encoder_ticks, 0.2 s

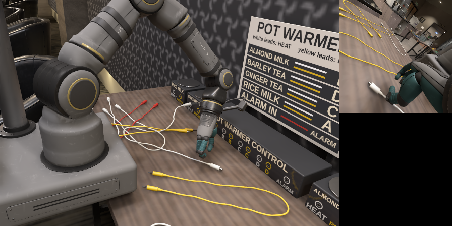R joints -24 42 -24 102 -7 70 157, 397 -49 867, 5 -10 -99, -85 -52 1, 11, tips 14 23 91, 15 56 91, 6 37 62. Torso joints 572. Base. Camera 7 -549 1301, 42 79 -45, 89 -45 5
1773,2528,1780,3207,1971,2840,3833,11,14,23,91,15,56,91,6,37,62,572,0,0,2048

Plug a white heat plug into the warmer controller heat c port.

1798,2581,1786,3155,1985,2836,3824,11,14,23,90,15,57,91,6,37,62,572,0,0,2048
